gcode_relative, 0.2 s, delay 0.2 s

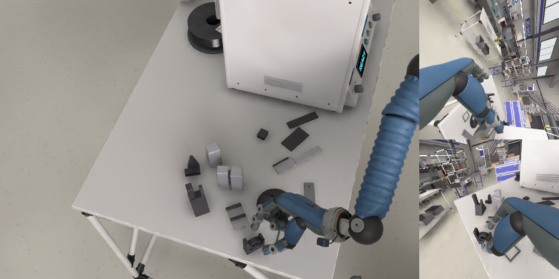R 788 57 1064, 51 43 -74, 65 -76 1, 29, tips 27 37 198, 27 113 200, 11 69 120, -18 65 107. L 616 262 1322, 59 -81 3, -75 -53 40, 154, tips 26 17 196, 37 -167 198, 7 -168 200, -22 -169 194. Camera 669 531 2386, 24 -48 -85, -94 -32 -9

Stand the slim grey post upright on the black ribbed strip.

T1 G91 G1 X2.5 Y1.7 Z-10.5 A0.0 B0.0 C0.0 S28.6
T2 G91 G1 X-0.4 Y-0.2 Z0.2
